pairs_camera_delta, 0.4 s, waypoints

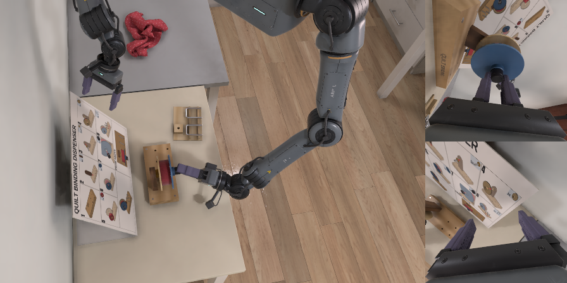R -369 -142 1276, -36 70 61, -86 -50 7, 94. L -107 91 1304, -95 -30 -12, 16 -12 -98, 25. Base. Camera 1299, 9 -49 -87

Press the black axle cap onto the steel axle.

R: position x=-2 y=+0 z=-1 rotation rx=+0.0 ry=-0.1 rz=+0.1 | L: position x=+6 y=+1 z=+4 rotation rx=+0.0 ry=+0.1 rz=-0.3 grip=-25 | base forward=+0 left=+0 turn_left=+0.0
